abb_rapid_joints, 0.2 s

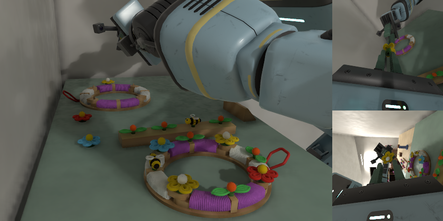R joints 99 50 -68 104 -22 39 -4, 518 -64 242, 1 100 0, 25 0 -97, 29. L joints 108 47 -76 114 116 -21 95, 522 14 239, 23 -96 -19, -63 0 -77, 14. Torso joints 325. Base. Camera 533 656 305, -13 -93 -33, -99 14 2
T_ROB_R: MoveAbsJ [98.7,49.9,-67.8,104.2,-22.2,39.3,-4.0], vmax, fine, tool0;
T_ROB_R: g_MoveTo 28.5;
T_ROB_L: MoveAbsJ [108.4,47.3,-76.1,114.1,115.6,-21.0,94.7], vmax, fine, tool0;
T_ROB_L: g_MoveTo 14.3;
Set_torso [324.6];
Set_base [0.0,0.0,0.0];

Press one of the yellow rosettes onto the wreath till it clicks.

T_ROB_R: MoveAbsJ [98.6,50.0,-67.8,104.2,-22.2,39.3,-4.1], vmax, fine, tool0;
T_ROB_L: MoveAbsJ [108.4,47.3,-76.1,114.1,115.6,-20.9,94.7], vmax, fine, tool0;
T_ROB_L: g_MoveTo 9.8;
